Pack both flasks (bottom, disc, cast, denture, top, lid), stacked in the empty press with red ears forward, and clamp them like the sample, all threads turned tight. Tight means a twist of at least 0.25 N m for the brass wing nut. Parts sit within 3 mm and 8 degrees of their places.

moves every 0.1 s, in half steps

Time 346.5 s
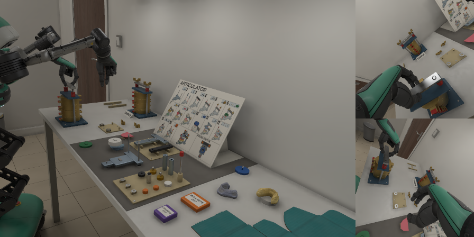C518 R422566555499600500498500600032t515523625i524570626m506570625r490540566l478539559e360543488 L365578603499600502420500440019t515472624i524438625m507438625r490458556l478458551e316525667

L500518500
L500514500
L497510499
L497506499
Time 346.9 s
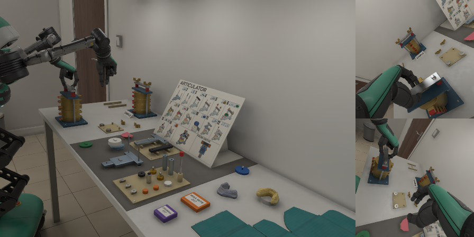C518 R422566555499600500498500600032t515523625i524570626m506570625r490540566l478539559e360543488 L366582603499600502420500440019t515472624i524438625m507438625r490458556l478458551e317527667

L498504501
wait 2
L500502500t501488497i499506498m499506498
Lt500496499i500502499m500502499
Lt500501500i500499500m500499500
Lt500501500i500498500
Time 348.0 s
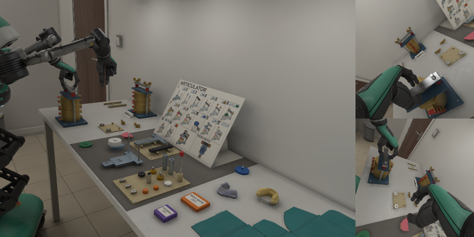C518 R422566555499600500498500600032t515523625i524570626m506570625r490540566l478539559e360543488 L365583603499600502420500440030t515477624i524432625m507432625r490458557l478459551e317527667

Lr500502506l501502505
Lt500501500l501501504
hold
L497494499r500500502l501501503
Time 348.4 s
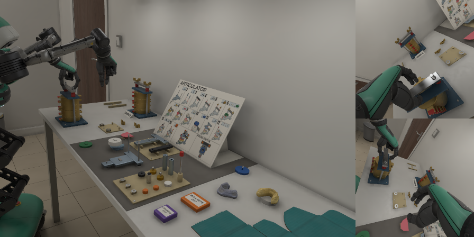C518 R422566555499600500498500600032t515523625i524570626m506570625r490540566l478539559e360543488 L365582603499600502420500440036t515479624i524428625m507427625r490460562l479460555e317527667

L497488499r500500502
L497478499r500500502l500501503
L497472499r500500502l500500502
L499468498r500500502e489484496
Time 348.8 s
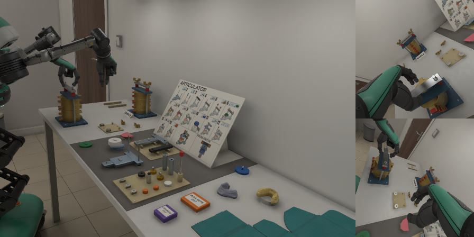C518 R422566555499600500498500600032t515523625i524570626m506570625r490540566l478539559e360543488 L365578603499600502420500440036t515479624i524428625m507427625r490460565l479461559e316526667

L499466498
L499472498
L500482500
L500490500
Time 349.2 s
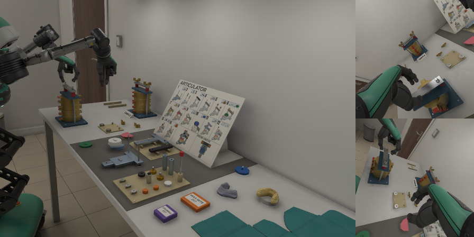C518 R422566555499600500498500600032t515523625i524570626m506570625r490540566l478539559e360543488 L365573602499600502420500441036t515479624i524428625m507427625r490460566l479461559e315523667

L500492500
hold
hold
L498498501
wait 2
L500500500
hold
Rt500497500i499505501m500496498
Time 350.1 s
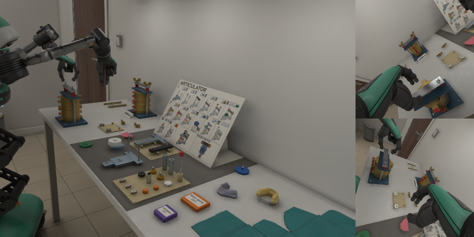C518 R422566555499600500498500600032t515523625i524570626m506570625r490540566l478539559e360543488 L365572602499600502420500441036t515479624i524428625m507427625r490460566l479461559e315523667

Rt500486501i497517502m499483486
Rt500474500i495525500m499476470
Rt501471499i494526498m500479456
Rt501478497i494519496m501490468
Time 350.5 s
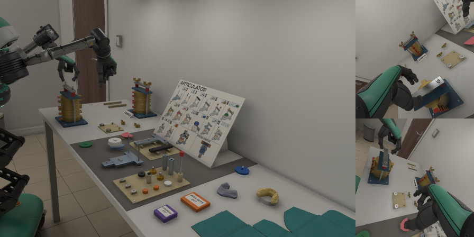C518 R422566555499600500498500600050t515505626i520591627m505549603r490540566l478539559e360543488 L365572602499600502420500440036t515479624i524428625m507427625r490460566l479461559e315523667

Rm501497483
Rm501499494
Rm500500496
Rm500501497
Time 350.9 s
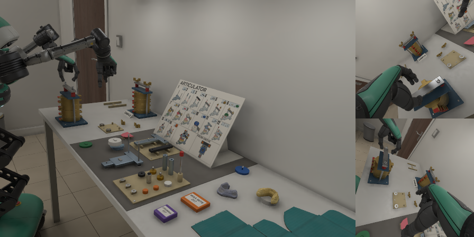C518 R422566555499600500498500600069t515488623i516602625m506543576r490540566l478539559e360543488 L365572602499600502420500440036t515479624i524428625m507427625r490460566l479461559e315523667

hold
R497506504t500510502i500495501 L497498508499504498500
R495522513t500515501i500489500 L489496523499510498500
R491546527t500516498i500490500 L479494544500516500500
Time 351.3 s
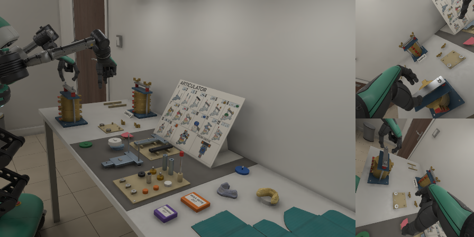C518 R422567555499600500498500600063t516493624i516598626m506544574r490540566l478539559e360544487 L365572603500600502418501442036t515479624i524428625m507427625r490460566l479461559e313524669

R487570542500502500500t500512493i500494498 L472492565500524500500
R484584550t500511485i500493490 L467490578500532500500
R482590554500504500500t500510485i500488482e505524497 L464490585498534501500e401558584
R482590554t501511489i501489484e505522502 L461490588498536501500e389568574
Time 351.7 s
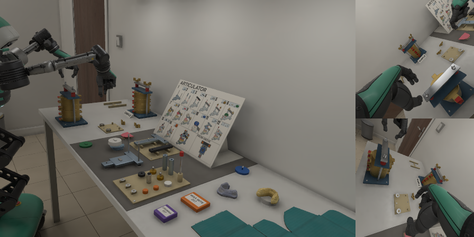C518 R419582564498600500499500600037t516512614i516585620m506544574r490540566l478539559e362549487 L359570617500600502409501459036t515479624i524428625m507427625r490460566l479461559e296534686

R481588552501502497500t500505495i501491491e507524505 L462488590500536500500e388578562
R481590552501502497500t500503498i500497498e510530511 L462488590500536500500e389584546
R483590553t500503500i500495500e512528516 L462488590500536500500e392580530
R483590553500504500500t500503500i500499500m500500499r500500499 L460490591500536500500
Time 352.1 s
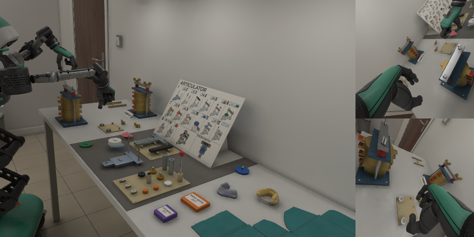C518 R415604576499600500501500600024t516519606i516574608m506544574r490540566l478539559e364555489 L349568639501600501401501487036t515479624i524428625m507427625r490460566l479461559e272551696

R484588550t501500500i500499500m501500500r500501500 L462490590498536501500
R485576543t500498500i500499500m500500501 L462488590499536503500
R490556529501502497500t500501500i501496499m500500499r500500499l501500499 L463488592501538502500
R494534519i500499500m499500500r500499500l501500500 L465490584500534500500
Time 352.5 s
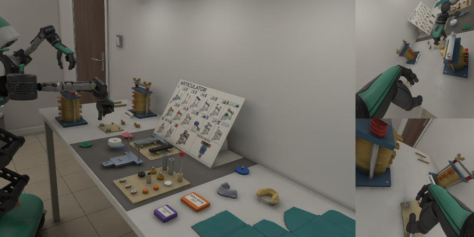C518 R412620585500600499503501600022t516520606i517571608m506544574r490541566l479539559e366561494 L341565658500600500401500514036t515479624i524428625m507427625r490460566l479461559e255564695

R495520513i500498499m500500499 L470492566500528500500
R497512508i500501500m500500501r500500501e500498504 L477494549500520500500
R499506503 L486496536500514500500e496514495
R500502500 L491496522500510500500
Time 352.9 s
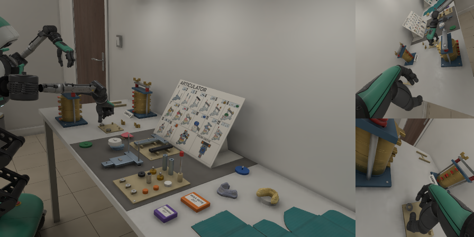C518 R411623587500600500503500600020t516522606i517571607m506544574r490540566l479539559e366561495 L336564670501600499404501530036t515479624i524428625m507427625r490460566l479461559e250569694

R498504501 L495498512
hold
hold
hold
R499508503501500502500
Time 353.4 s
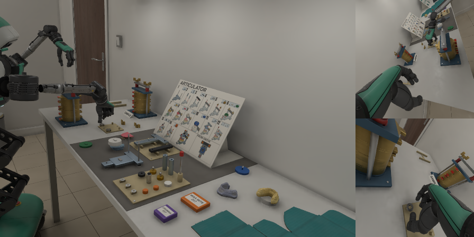C518 R411624588500600500503500600020t516522606i517571607m506544575r490540566l479539559e366562495 L335564671501600499405501532036t515479624i524428625m507427625r490460566l479461559e250570694

R497516504499500503500
R496520502499500503500
R498518501
R500516500
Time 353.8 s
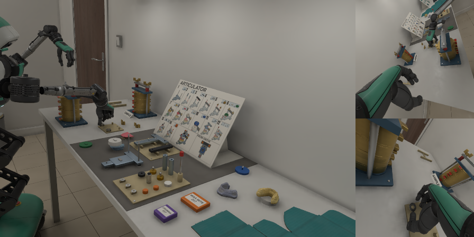C518 R410628588499600499503501600020t516522606i517571607m506544575r490540566l479539559e367564496 L335564671501600499405501532036t515479624i524428625m507427625r490460566l479461559e250570694

R500512500
R500508500
R500504500
R500502500
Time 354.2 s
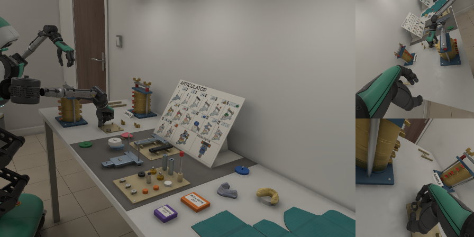C518 R411630588499600499503501600020t516522606i517571607m506544575r490540566l479539559e367565497 L335564671501600499405501532036t515479624i524428625m507427625r490460566l479461559e250570694

hold
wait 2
Rt501505500i500496501
hold
Ri501495500
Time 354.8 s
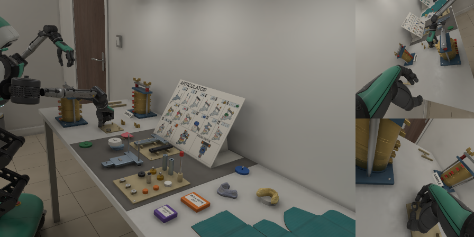C518 R411630588499600499503501600015t517526606i517568608m506544575r490540566l479539559e367565497 L335564671501600499405501532036t515479624i524428625m507427625r490460566l479461559e250570694

Ri501495500
Rt500501500i500495500
Rt500502500i500495500
Rt500503500i500495500
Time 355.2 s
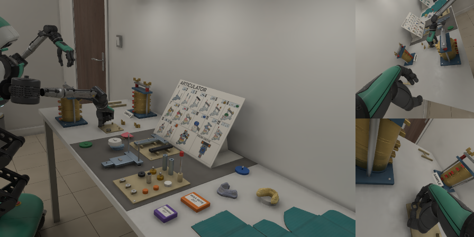C518 R411630588499600499503501600011t517528607i518563608m506544574r490540566l479539559e367565497 L335564671501600499405501532036t515479624i524428625m507427625r490460566l479461559e250570694

Rt500500499i500498499m500500499r500500499
Rt500502498i501497497m500500497r500500497l500500498
Rl500500497
Rt501504499i501496499m500500497r500500497
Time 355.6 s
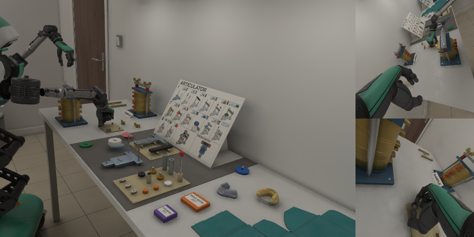C518 R411630588499600499503501600009t517529606i518562607m506544572r490540564l479539558e367565497 L335564671501600499405501532036t515479624i524428625m507427625r490460566l479461559e250570694

Rm500500497r500500497l501500497
Rm500500497r500500497
Rm500500497r500500497l500501498
R498502501
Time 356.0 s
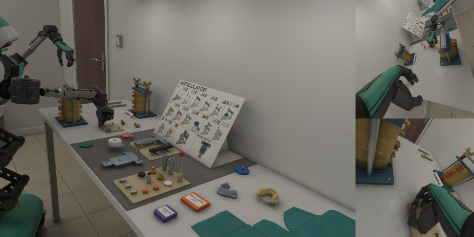C518 R411630588499600499503501600008t518530606i518562608m506544568r490540561l479539555e367565497 L335564671501600499405501532036t515479624i524428625m507427625r490460566l479461559e250570694

R498498501m500500497r500501498l500501498
R498492501
R498482501
R500470500m500501498r499501499l500501499
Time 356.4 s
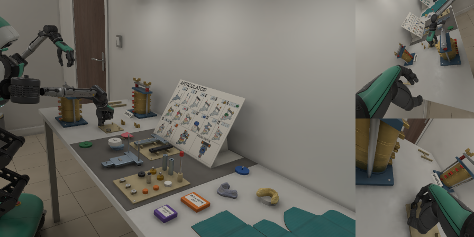C518 R410629588499600499503501600008t518530607i518562608m506544566r491541559l479540553e367564496 L335564671501600499405501532036t515479624i524428625m507427625r490460566l479461559e250570694

R498448501e499472498 L499498498
R496422500e498462496
R488404503t499502498r500501499e495454494
R480400510500504500500e493452495
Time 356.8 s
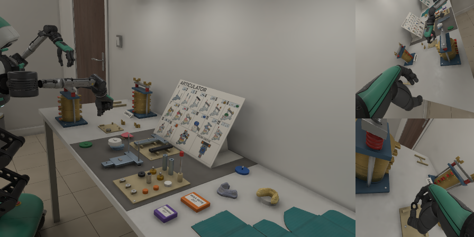C518 R410613588499600499503501600009t518530607i518562608m506545564r490542558l479541552e366557495 L335564671501600499405501532036t515479624i524428625m507427625r490460566l479461559e250570694

R469404515500506500500e491452495
R459410520499508503500e490454498
R448416526501510502500e488450497
R439424530500512500500
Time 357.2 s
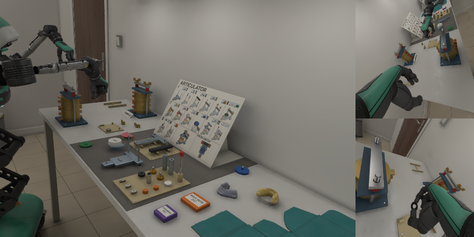C518 R403596592498600499508501600009t518530607i518562608m506545564r490542558l479541552e364547494 L335564671501600499405501532036t515479624i524428625m507427625r490460566l479461559e250570694

R434432533500514500500
R428436535500514500500
R423444538500514500500
R420452541500514500500e481446516
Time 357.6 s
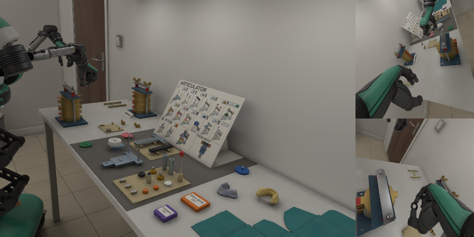C518 R387581600499600500520500598009t518530607i518562608m506545564r490542558l479541552e361536495 L335564671501600499405501532036t515479624i524428625m507427625r490460566l479461559e251570694

R416462543500516500500
R415472544500518500500
R412486543501520502500
R415500544501518502500e475448539
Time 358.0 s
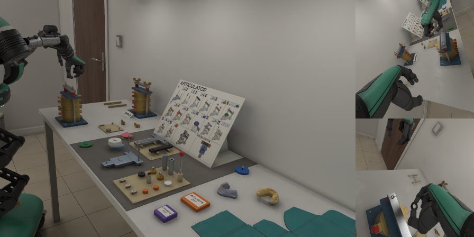C518 R369574609500600500532500595009t518530607i518562608m506545564r490542558l479541552e356525501 L335564671501600499405501532036t515479624i524428625m507427625r490460566l479461559e250570694

R429512537500514500500e476456538
R451518524500510500500
R475520512500506500500
R491518504
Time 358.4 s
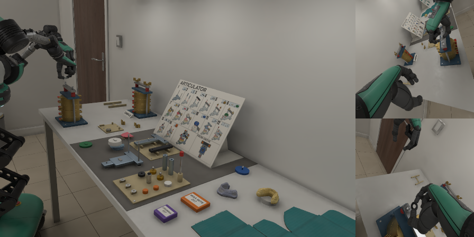C518 R357578615500600500540500592009t518530607i518562608m506545564r490542558l479541552e353519507 L335564671501600499405501532036t515479624i524428625m507427625r490460566l479461559e250570694

R498512501
R500508500
R500506500
hold
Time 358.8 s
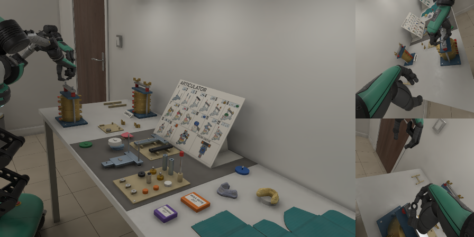C518 R357580615500600500540500592009t518530607i518562608m506545564r490542558l479541552e353519508 L335564671501600499405501532036t515479624i524428625m507427625r490460566l479461559e250570694

hold
hold
R499500498
R499502498499502498500
R500504500
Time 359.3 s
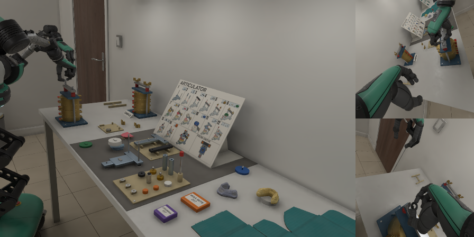C518 R357580615501600500541500591009t518530607i518562608m506545564r490542558l479541552e353519508 L335564671501600499405501532036t515479624i524428625m507427625r490460566l479461559e250570694

R500504500498500496500
R500506500498500496500 L500500500
R499508498
R499508498499500498500
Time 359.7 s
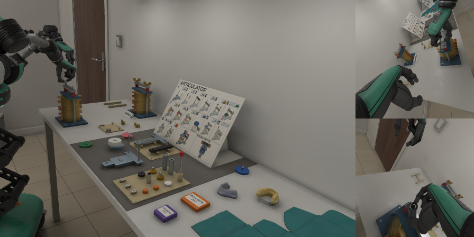C518 R357582615502600499541500591009t518530607i518562608m506545564r490542558l479541552e353518509 L335564671501600499405501532036t515479624i524428625m507427625r490460566l479461559e250570694

R500508500
R500508500
R500506500
hold
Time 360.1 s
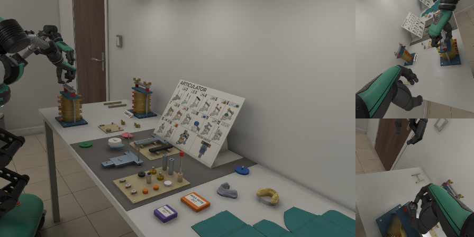C518 R357583615503600498541500591009t518530607i518562608m506545564r490542558l479541552e353519509 L335564671501600499405501532036t515479624i524428625m507427625r490460566l479461559e250570694

hold
hold
R500506500
R500512500
R500514500
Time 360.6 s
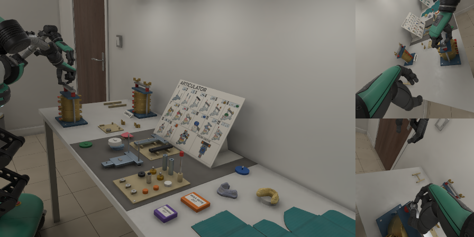C518 R358585615503600498540500591009t518530607i518562608m506545564r490542558l479541552e353519509 L335564671501600499405501532036t515479624i524428625m507427625r490460566l479461559e250570694

R500510500
R499508498
R499508498
hold
hold
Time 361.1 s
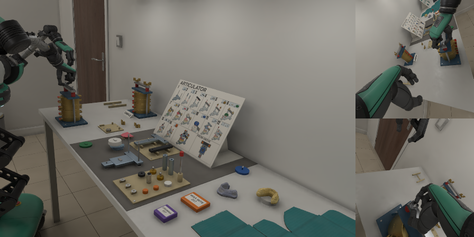C518 R357586615503600499541500591008t517530606i518562607m506545564r490542558l479541552e353519510 L335564671501600499405501532036t515479624i524428625m507427625r490460566l479461559e250570694

hold
hold
R500500500500500500500
hold
hold
hold
R500500500
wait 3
Rt501502498i500497499
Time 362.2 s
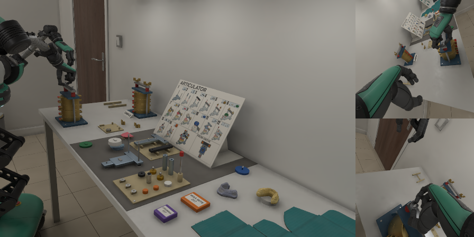C518 R357586615503600499541500591009t518530607i518562608m506545564r490542558l479541552e353519509 L335564671501600499405501532036t515479624i524428625m507427625r490460566l479461559e250570694

Rt500501499i500498500
Rt499500500i501500500
Rt499499500i500501500
R500500500t500498500i500502500
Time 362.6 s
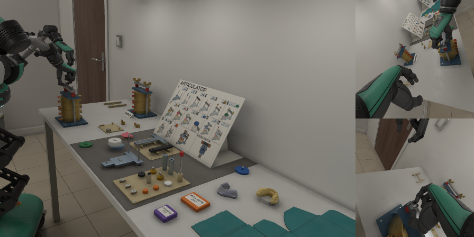C518 R357586615503600499541500591010t517529607i518563608m506545564r490542558l479541552e353519510 L335564671501600499405501532036t515479624i524428625m507427625r490460566l479461559e250570694

Rt500497501i499503500
Rt500495500i500504500
Rt500493501i499508500m500499504r500498503l500498502
Rt499493501i499506500m500500506r500497504l501498503
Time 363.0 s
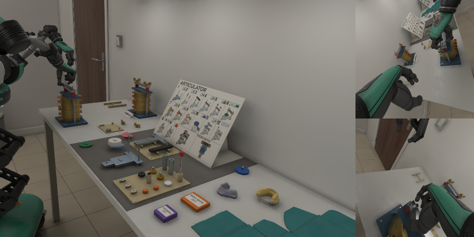C518 R357586615503600499541500591018t517523607i518569608m506544566r490541559l478540553e353519510 L335564671501600499405501532036t515479624i524428625m507427625r490460566l479461559e250570694

Rt499495499i499503500m500500506r500499506l500499506
Rt499499499m500500506
R499498498t500502499r500501503l500500503
Rr500500502
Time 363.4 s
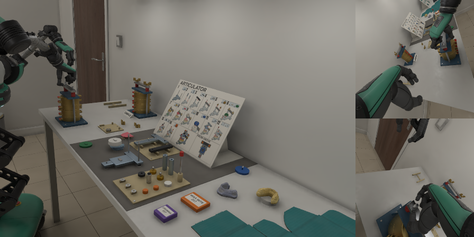C518 R357586615503600499541500591021t516521606i517571607m506544573r490540564l478539558e353519509 L335564671501600499405501532036t515479624i524428625m507427625r490460566l479461559e250570694

R499488498498500501500t501502500m500500501r500500502l501500501
R499476498m500500501
R499468498t500501500l500500501
R499466498
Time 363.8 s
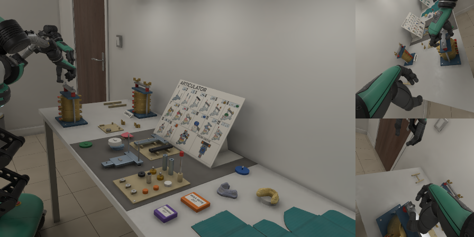C518 R357581614502600498541501591019t517523606i517571607m506544574r490540566l479539559e353519509 L335564671501600499405501532036t515479624i524428625m507427625r490460566l479461559e250570694

R500470500
R500480500
R500488500
R500492500
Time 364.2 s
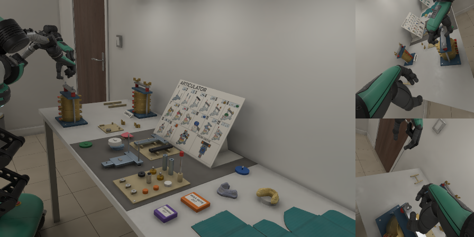C518 R357577614502600498541501591019t517523606i517571607m506544574r490540566l478539560e353519508 L335564671501600499405501532036t515479624i524428625m507427625r490460566l479461559e250570694

hold
R499496498
hold
hold
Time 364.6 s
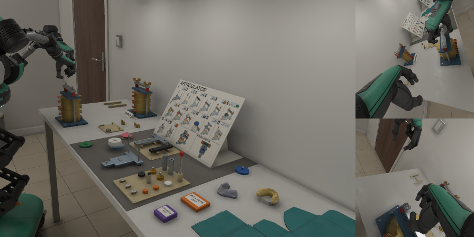C518 R357576614502600498541501591019t517523606i517571607m506544574r490540566l478539560e352518508 L335564671501600499405501532036t515479624i524428625m507427625r490460566l479461559e250570694

hold
R507484496t500499500i500501500
R519468489500496500500e497500484
R545466469501492502500
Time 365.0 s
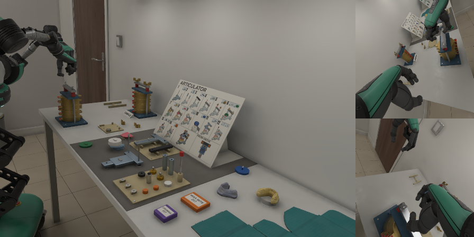C518 R360572613502600498539501592020t517523606i517571608m506544574r490540566l478539560e352518506 L335564671501600499405501532036t515479624i524428625m507427625r490460566l479461559e250570694

R571478450501488502500
R587500442501486502500
R589520441501484502500e520552450
R585538445500486500500
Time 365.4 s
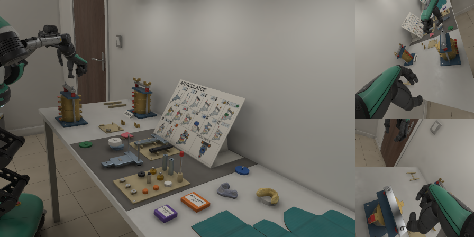C518 R378574601501600499529501596020t517523606i517572608m506544574r490540566l478539560e356528496 L336564671501600499405501532036t515479624i524428625m507427625r490460566l479461559e250570694

R577550449500488500500
R570564452500488500500
R567570456500488500500
R567574459500490500500e511548481
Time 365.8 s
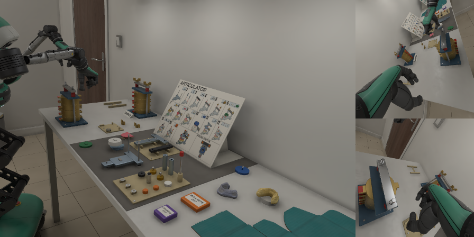C518 R393588591500600499520501598020t517523606i517572608m506544574r490540566l478539560e360540489 L335564671501600499405501532036t515479624i524428625m507427625r490460566l479461559e250570694

R564576458501490502500e509542487
R562576458500490500500
R564576458500490500500
R565574459500490500500
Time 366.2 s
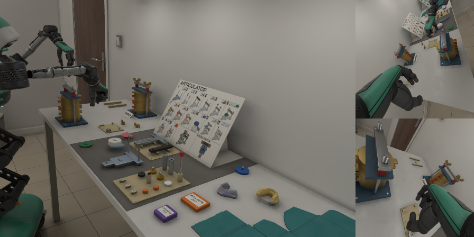C518 R407604582499600499513501599020t517523606i517572608m506544574r490540566l478539560e362550487 L335564671501600499405501532036t515479624i524428625m507427625r490460566l479461559e251570694

R562576458500490500500
R560574459500490500500
R559572462500490500500e511540517
R546554471500492500500
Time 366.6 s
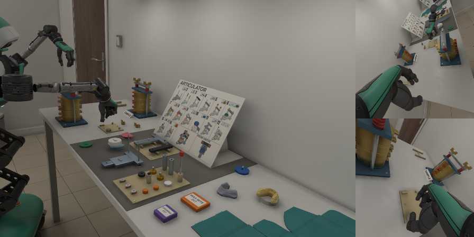C518 R419620574498600499506501600020t517523606i517572608m506544574r490540566l478539560e364560489 L335564671501600499405501532036t515479624i524428625m507427625r490460566l479461559e250570694

R529536481
R517520489500498500500
R510512493500498500500
R506506495
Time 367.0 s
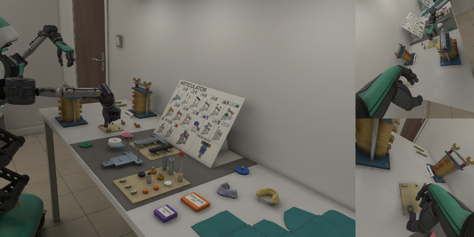C518 R423624572498600499504501600020t517523606i517572608m506544574r490540566l478539560e365564491 L335564671501600499405501532036t515479624i524428625m507427625r490460566l479461559e250570694

R503504496
R502502499
R502502499
hold
hold
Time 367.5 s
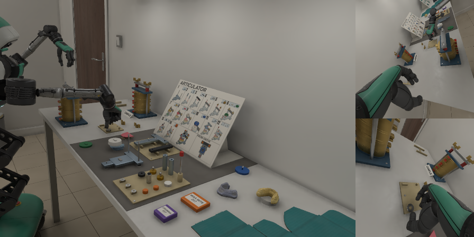C518 R423625571498600499504501600020t517523606i517572608m506544574r490540566l478539560e365564492 L335564671501600499405501532036t515479624i524428625m507427625r490460566l479461559e250570694

hold
R498506501500498500500
R498514501
R499520498
R499520498
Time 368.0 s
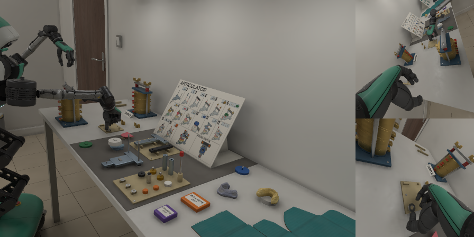C518 R423627571498600499503501600020t517523606i517572608m506544574r490540566l478539560e365566492 L335564671501600499405501532036t515479624i524428625m507427625r490460566l479461559e250570694

R500516500
R500510500
R500506500
R500504500
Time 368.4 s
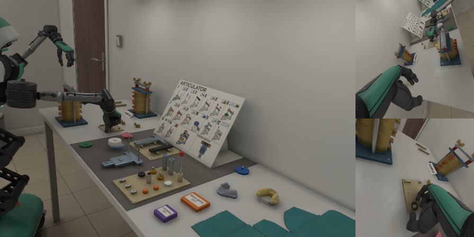C518 R423630571498600499503501600020t517523606i517572608m506544574r490540566l478539560e365567492 L335564671501600499405501532036t515479624i524428625m507427625r490460566l479461559e250570694

hold
hold
hold
Rt500505500i500495500
hold
